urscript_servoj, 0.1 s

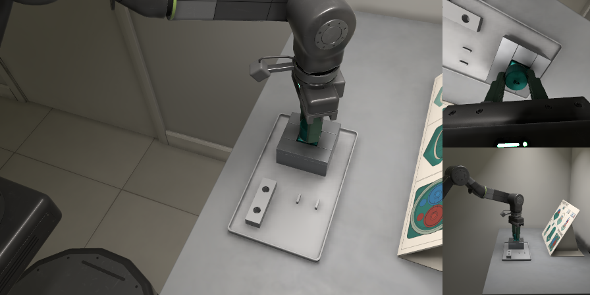R joints 52 57 49 0 74 7, 423 -563 78, 0 0 -100, 86 52 0, 36. Torso joints 454. Camera -68 -671 671, 53 32 -79, 40 -91 -10
servoj([0.8992, 0.9937, 0.8579, -0.0003, 1.2918, 0.1285])
rq_move(170)
set_torso([0.454])

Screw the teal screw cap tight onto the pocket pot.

rq_move(195)
